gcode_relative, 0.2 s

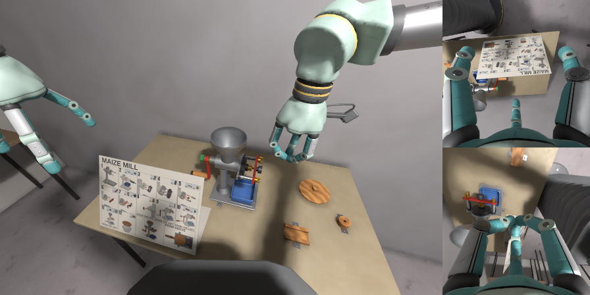R 404 -155 1195, 0 0 -100, -83 56 0, 0, tips 0 -10 144, 7 2 143, -6 2 144. L 357 338 1269, 0 0 -100, -18 98 0, 142, tips 0 82 146, 70 -41 147, -71 -41 146. Base. Camera 110 3 1469, 76 1 -65, 1 -100 0

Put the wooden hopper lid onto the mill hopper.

T1 G91 G1 X15.0 Y-24.3 Z-27.1 A0.0 B0.0 C-1.1 S41.8
T1 M100 (thumb) 0.0 -15.8 2.4
T1 M100 (index) 19.1 10.5 3.4
T1 M100 (middle) -19.2 11.4 3.5
T2 G91 G1 X-0.1 Y0.5 Z-0.1
